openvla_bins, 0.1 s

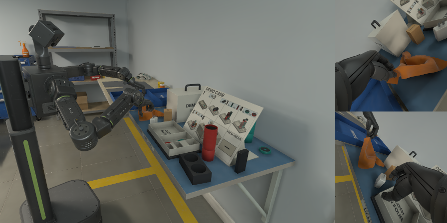R -130 4 1171, 4 79 62, 49 -55 67, 44, tips 13 11 104, 18 67 105, 4 68 105, -10 68 102, -23 70 91. L -187 -104 1459, 11 93 36, -99 12 -2, 0, tips 13 -35 105, 17 -47 105, 4 -45 107, -10 -40 103, -23 -41 92. Base. Camera 1357, 3 -93 -36

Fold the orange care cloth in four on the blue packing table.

123 125 137 129 125 131 141 128 128 128 128 128 128 128 128 128 128 128 128 128 128 128 128 128 128 128 128 128 0 128 128 128 128 128 128 128 128 128 128 128 128 128 128 128 128 128 128
